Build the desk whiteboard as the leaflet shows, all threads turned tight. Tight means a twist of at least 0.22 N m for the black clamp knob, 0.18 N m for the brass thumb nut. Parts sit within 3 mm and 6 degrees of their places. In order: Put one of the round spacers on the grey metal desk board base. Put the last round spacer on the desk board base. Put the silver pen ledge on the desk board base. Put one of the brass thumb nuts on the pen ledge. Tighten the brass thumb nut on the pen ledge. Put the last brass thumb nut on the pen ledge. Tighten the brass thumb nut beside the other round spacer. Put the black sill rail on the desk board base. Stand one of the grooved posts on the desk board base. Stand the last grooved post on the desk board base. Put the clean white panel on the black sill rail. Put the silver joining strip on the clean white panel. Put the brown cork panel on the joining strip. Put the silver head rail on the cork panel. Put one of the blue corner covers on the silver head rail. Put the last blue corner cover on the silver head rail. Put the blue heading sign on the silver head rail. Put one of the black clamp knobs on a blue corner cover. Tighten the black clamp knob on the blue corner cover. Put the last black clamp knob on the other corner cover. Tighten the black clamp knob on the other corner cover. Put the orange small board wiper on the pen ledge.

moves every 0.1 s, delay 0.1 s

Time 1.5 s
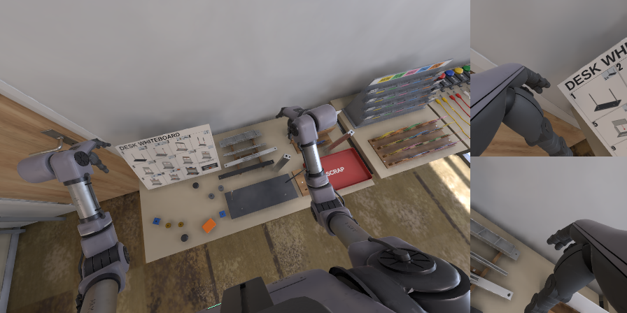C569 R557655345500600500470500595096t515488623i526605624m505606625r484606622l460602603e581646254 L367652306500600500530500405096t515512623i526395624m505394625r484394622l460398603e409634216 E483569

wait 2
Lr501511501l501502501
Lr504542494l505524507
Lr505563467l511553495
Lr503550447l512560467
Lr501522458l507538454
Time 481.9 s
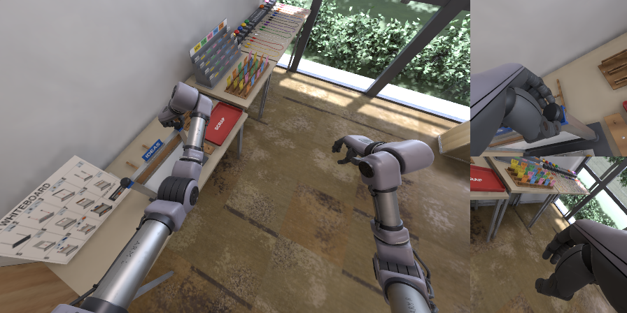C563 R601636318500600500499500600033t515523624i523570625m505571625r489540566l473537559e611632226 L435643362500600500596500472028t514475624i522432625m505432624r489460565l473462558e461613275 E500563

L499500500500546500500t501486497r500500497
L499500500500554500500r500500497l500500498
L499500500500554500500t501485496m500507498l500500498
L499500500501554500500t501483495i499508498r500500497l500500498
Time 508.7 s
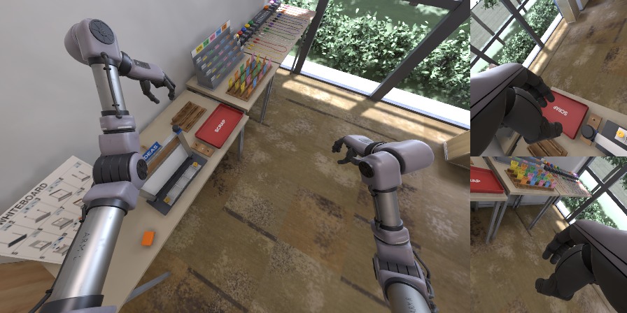C563 R600636318500600500499500600033t515523624i523570625m505571625r489540566l473537559e613632229 L435606362500600500412500453035t515478624i523428625m505428625r489460566l473463560e432593285 E500563

B536466524
B539463526
B542461528
B545458531
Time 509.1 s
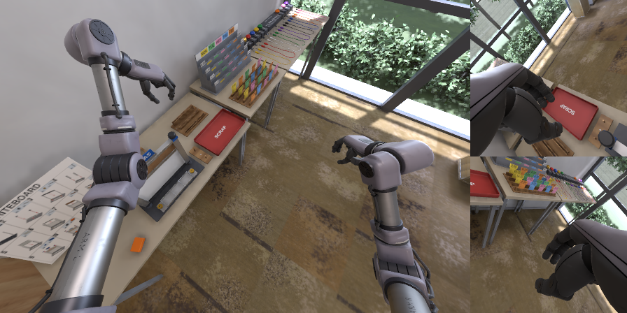C563 R601636318500600500499500600033t515523624i523570625m505571625r489540566l473537559e611632226 L435605362500600500412500453035t515478624i523428625m505428625r489460566l473463560e431593284 E500563

B547456532
L500500500 B550454534
B551453534
B552451535
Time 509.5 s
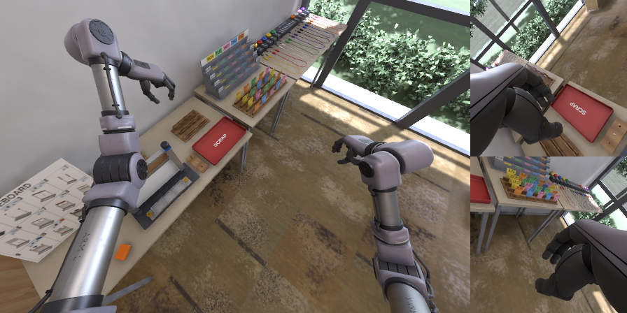C563 R601636318500600500499500600033t515523624i523570625m505571625r489540566l473537559e611632226 L435606362500600500412500453035t515478624i523428625m505428625r489460566l473463560e431593284 E500563

B551452534
B551453534
B552453535
B549454533
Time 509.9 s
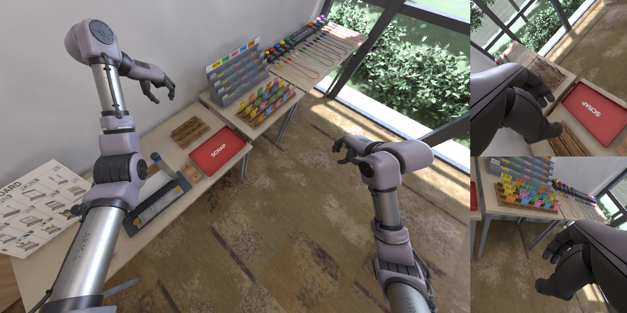C563 R600636318500600500499500600033t515523624i523570625m505571625r489540566l473537559e611632226 L434606361500600500412500453035t515478624i523428625m505428625r489460566l473463560e431593284 E500563

B547455532
B545458530
B542461528
B539464526
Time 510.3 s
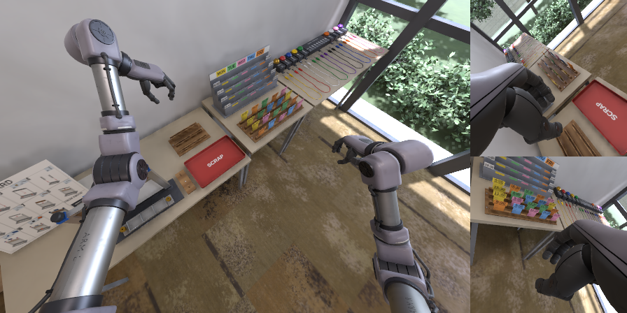C563 R601636318500600500499500600033t515523624i523570625m505571625r489540566l473537559e611632226 L435606362500600500412500453035t515478624i523428625m505428625r489460566l473463560e430593284 E500563

B535467524
B529472520
B526475518
B521480514
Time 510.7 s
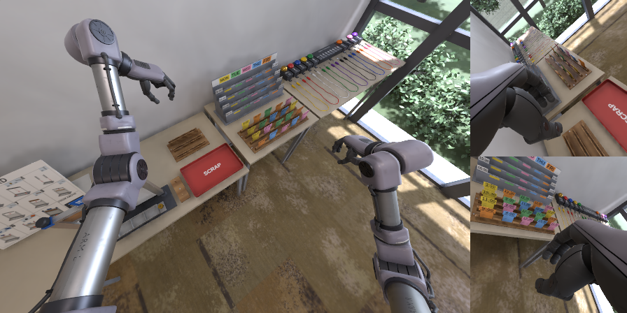C563 R601636318500600500499500600033t515523624i523570625m505571625r489540566l473537559e611632226 L435606362500600500412500453035t515478624i523428625m505428625r489460566l473463560e431593284 E500563

B516484511
B511489507
B506495504
hold
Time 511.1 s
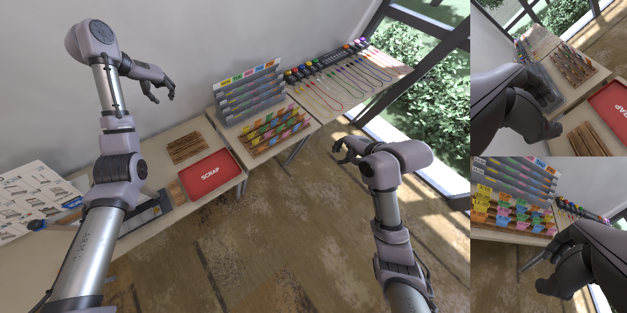C563 R601636318500600500499500600033t515523624i523570625m505571625r489540566l473537559e611632227 L435606362500600500412500453035t515478624i523428625m505428625r489460566l473463560e430593284 E500563

hold
hold
hold
hold
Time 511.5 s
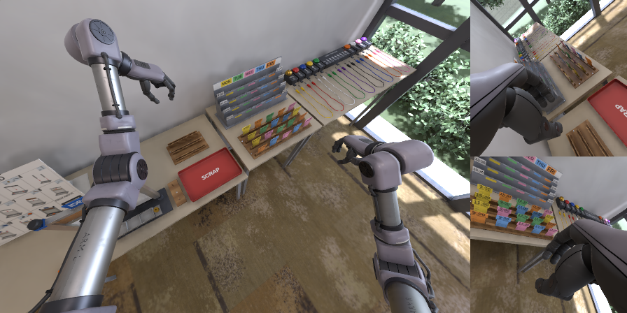C563 R601636318500600500499500600033t515523624i523570625m505571625r489540566l473537559e611632226 L435606362500600500412500453035t515478624i523428625m505428625r489460566l473463560e431593284 E500563

hold
L499504493500497500500
L498509485500493500500
L497516474500488500500
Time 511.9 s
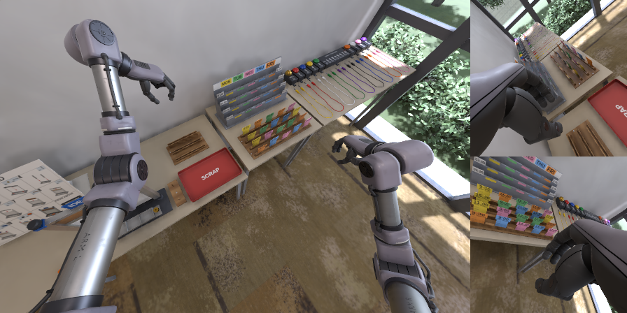C563 R601636318500600500499500600033t515523624i523570625m505571625r489540566l473537559e611632226 L434606361500600500413500451035t515478624i523428625m505428625r489460566l473463560e430595283 E500563

L496520466500484500500
L496523462500482500500
L496523461499482499500
L496522462499482499500
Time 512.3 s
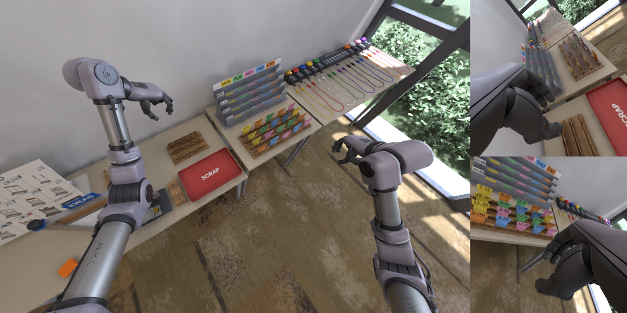C563 R601636318500600500499500600033t515523624i523570625m505571625r489540566l473537559e611632226 L433614347499600501426500433035t515478624i523428625m505428625r489460566l473463560e427617272 E500563

L495522462499481500500
L495523462499482500500
L496523462500482500500
L496522463500482500500
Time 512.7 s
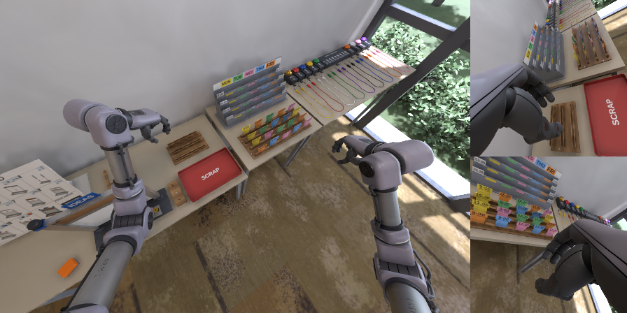C563 R601636318500600500499500600033t515523624i523570625m505571625r489540566l473537559e611632226 L431625328500600500451500413035t515478624i523428625m505428625r489460566l473463560e422637250 E500563

L496522463499483500500
L495522463499482500500
L495523463499482500500
L496522464499483500500
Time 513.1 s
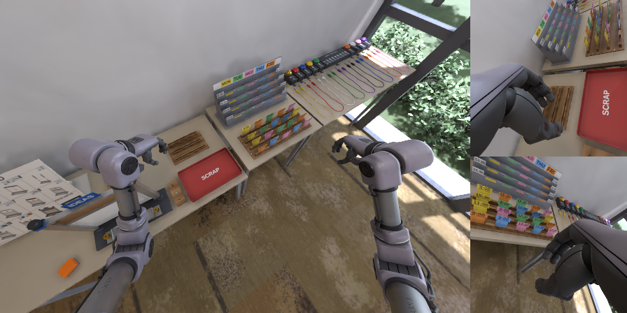C563 R601636318500600500499500600033t515523624i523570625m505571625r489540566l473537559e611632226 L429634313500600501474501404035t515478624i523428625m505428625r489460566l473463560e423646236 E500563

L496522465500482500500
L494523467500482500500
L493523470499482500500
L492522476499482500500
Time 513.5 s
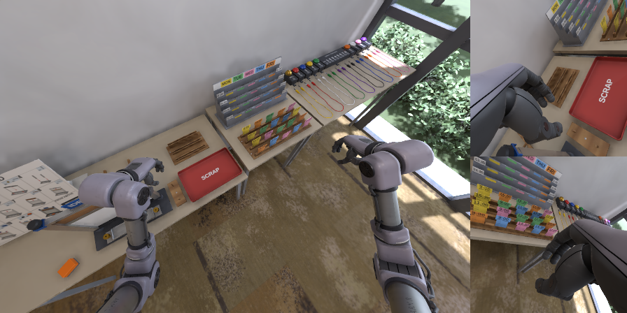C563 R601636318500600500499500600033t515523624i523570625m505571625r489540566l473537559e611632226 L427644298500600501501501400035t515478624i523428625m505428625r489460566l473463560e429653217 E500563

L493522480500482500500
L492523481500482501500
L491523483499482501500
L490522487499483500500
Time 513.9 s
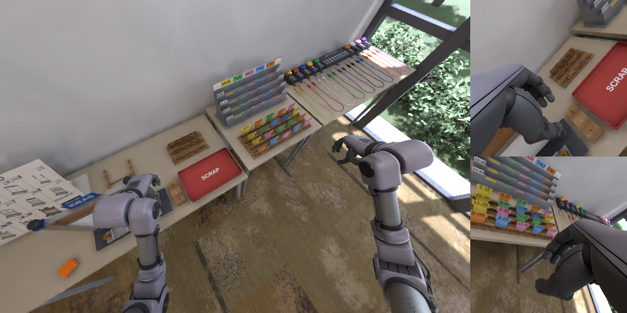C563 R601636318500600500499500600033t515523624i523570625m505571625r489540566l473537559e611632226 L424654288500600501529501404035t515478624i523428625m505428625r489460566l473463560e439655201 E500563

L489522489500482500500
L489522490500482501500
L489523491500482501500
L489523494500482500500
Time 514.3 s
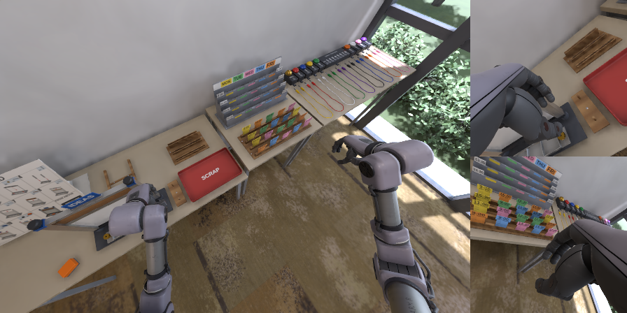C563 R601636318500600500499500600033t515523624i523570625m505571625r489540566l473537559e611632226 L418665282500600500557500418035t515478624i523428625m505428625r489460566l473463560e445655190 E500563

L488522496500482500500
L488522497500482500500
L488522497500482500500
L487522498500481501500
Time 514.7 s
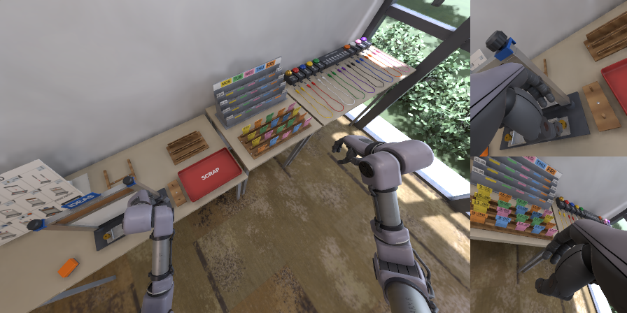C563 R601636318500600500499500600033t515523624i523570625m505571625r489540566l473537559e611632226 L413675280501600500577500436035t515478624i523428625m505428625r489460566l473463560e444654188 E500563

L487523499500481501500
L487522500500482500500
L487522499500482500500
L487522499500482500500
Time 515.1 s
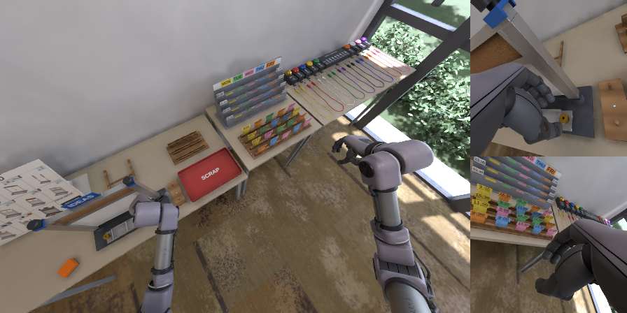C563 R601636318500600500499500600033t515523624i523570625m505571625r489540566l473537559e611632226 L408684279500600500590500457035t515478624i523428625m505428625r489460566l473463560e442655190 E500563

L488522499500482500500
L487522499500482500500
L487522499500482500500
L489525499500484500500
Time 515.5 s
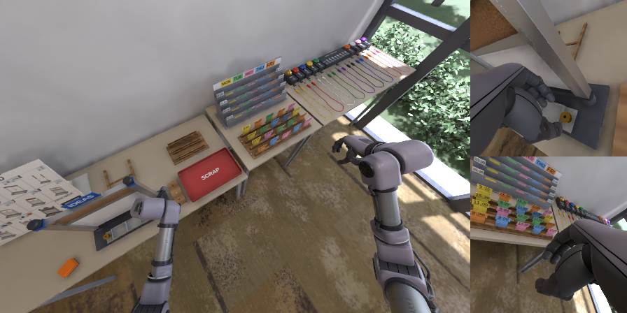C563 R601636318500600500499500600033t515523624i523570625m505571625r489540566l473537559e611632226 L402695279500600500599500487035t515478624i523428625m505428625r489460566l473463560e438655195 E500563

L491526499499487500500
L495522500499492500500
L498518500
L500510500
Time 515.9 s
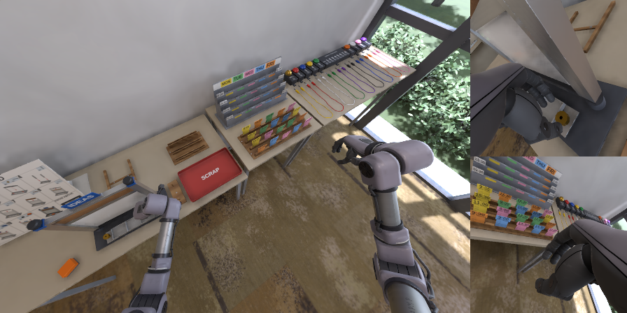C563 R601636318500600500499500600033t515523624i523570625m505571625r489540566l473537559e611632226 L398704278500600500600500503035t515478624i523428625m505428625r489460566l473463560e437655198 E500563

hold
hold
hold
L500503500t500498500i500501500m500502500
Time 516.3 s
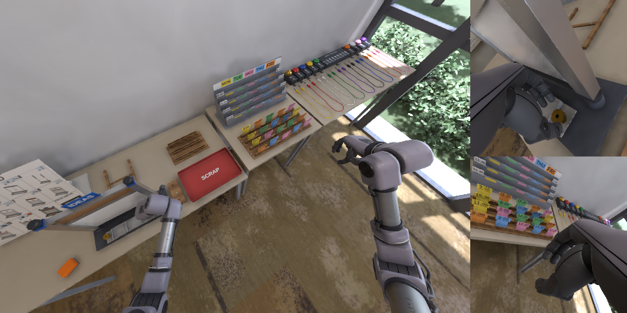C563 R601636318500600500499500600033t515523624i523570625m505571625r489540566l473537559e611632226 L398707278500600500600500503035t515478624i523428625m505428625r489460566l473463560e437655199 E500563

L500507500t500496499m500502499
L501509500t500491499i500503500m500504499r500500498l500500498
L501508500t499500500i500499500m500501500r500501500l500500499
L500505500t500497500i500502500m500502500r500500499
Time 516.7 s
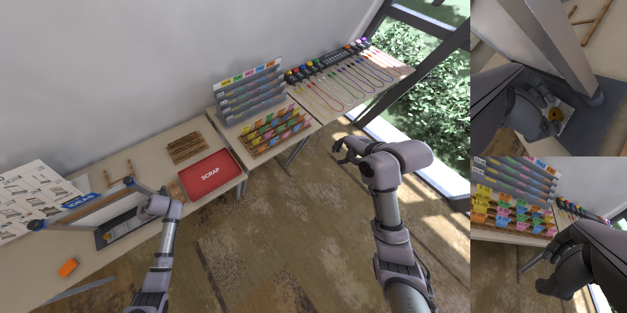C563 R601636318500600500499500600033t515523624i523570625m505571625r489540566l473537559e611632226 L399710278500600500600500503027t515472624i523430625m505431625r489460565l473463559e438655199 E500563

Lt500504500i500500501m500499500r500500501l500500501
Lt500503500i500501500m500499500
hold
Lt500499501i500503500m500501501
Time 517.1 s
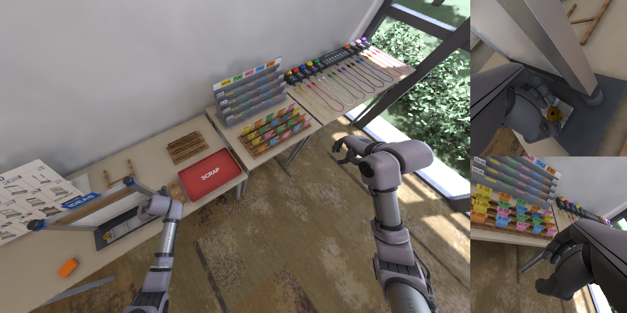C563 R601636318500600500499500600033t515523624i523570625m505571625r489540566l473537559e611632226 L399710278500600500600500503030t515476624i522431625m505430625r489460566l473463559e438655199 E500563

Lt500495500i499506500m500505500
Lt500492500i499509500m500508500
Lt500495500i499506500m500505500
Lt500501500i499506500m500505500
Lt500499500i500502500
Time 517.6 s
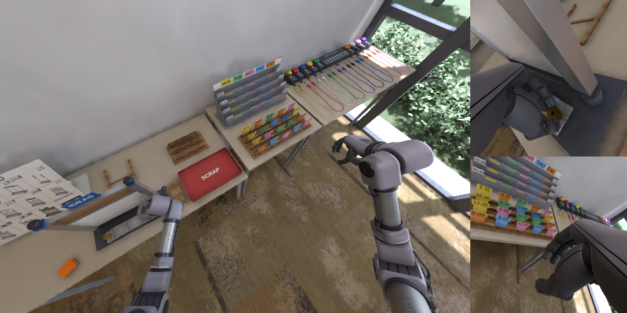C563 R601636318500600500499500600033t515523624i523570625m505571625r489540566l473537559e611632226 L399710279500600500600500503020t515472625i522437626m505437625r489460566l473463559e438655199 E500563

Lt502482495i499510497m500507497r500500499l500500499
L501501500500499500500t504465486i499517493m500513493r500500497l500500497
L501501500500501500500t506458478i498522490m500517490
L501502500500512500500t505468484i499518492m500515492r500500497l500500497
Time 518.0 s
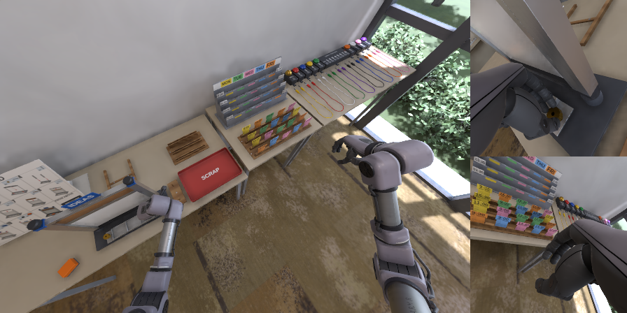C563 R601636318500600500499500600033t515523624i523570625m505571625r489540566l473537559e611632226 L398710279500600500600500504010t515465623i522440625m505440625r489460565l473463558e438655199 E500563

L501502500500522500500t505468483m500516491r500500497l500500498
L500502500500526500500t503470485i499515493m500514492l500500498
L501502501500526500500t501473487i499514494m500512493r500500497l500500498
L501502502500526500500t499476489i499512495m500510494l500499498
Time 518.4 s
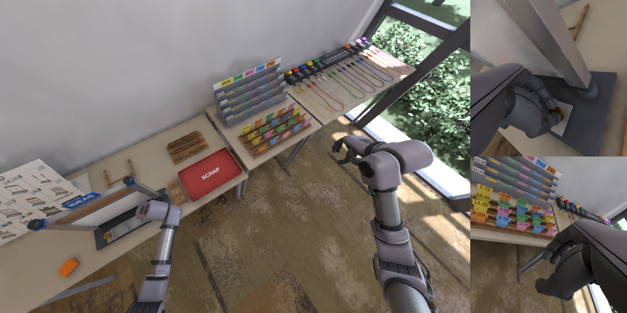C563 R600636318500600500499500600033t515523624i523570625m505571625r489540566l473537559e611632226 L398710278500600500598500478008t519465623i521442624m505442624r489460561l473463555e436654192 E500563

L501503502500527500500t499479491i499511496m500508495r500499497l500499498
L502503502500526500500t497481492i499510496m500507496l500499498
L502503503500523499500r500499498
L502503503500515499500t495482493i499510497m500505497r500499498l500499499
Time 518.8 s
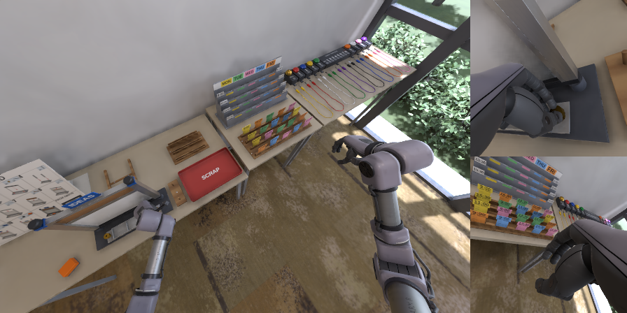C563 R600636318500600500499500600033t515523624i523570625m505571625r489540566l473537559e611632226 L398710278499600500583501444007t523465623i521442624m505443623r488459558l473462552e430652184 E500563

L503503503t495481492m500505497l500499499
Lr500499499l500499499
hold
Lt496482493r500499500l500499500
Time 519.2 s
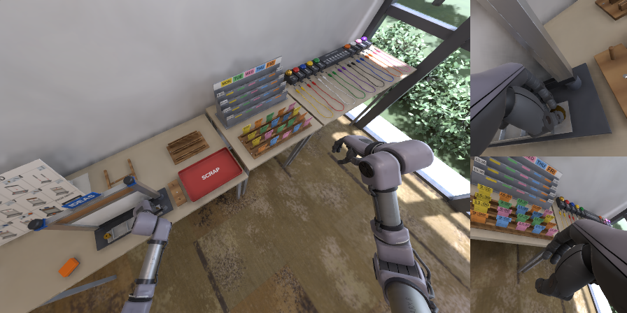C563 R600636318500600500499500600033t515523624i523570625m505571625r489540566l473537559e611632226 L398710278499600500575500434007t524465623i521442625m505444623r488458556l472460551e427651181 E500563

L504503504500500499500t496488496i500505498m500500499r500500502l500500502
L505503504500498499500t495501500i500495500m500492501r500502506l501502505
L505503504500497499500t493510501i501489501m500487502r500501507l500502505
L505503505501497500500t493513501i501488501m500486502r500501506l500501505
L503503503500498500500t492514502i501490502r500501505l500501504
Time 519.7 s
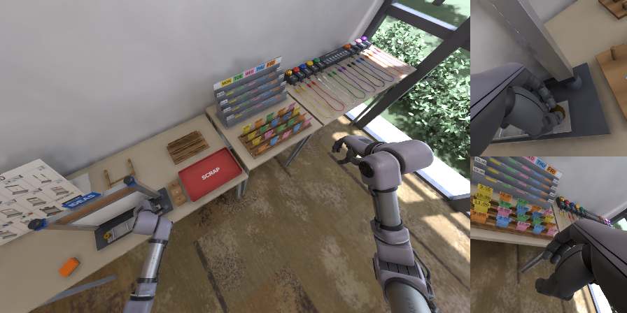C563 R600636318500600500499500600033t515523624i523570625m505571625r489540566l473537559e611632226 L399710278500600500578500437012t521465623i522438624m505439624r488459561l473462555e429651182 E500563

Lt495509501i500497500
Lt498501500
Lt501498500m500501500l500500501
L500500500500497500500t501496500i500502500
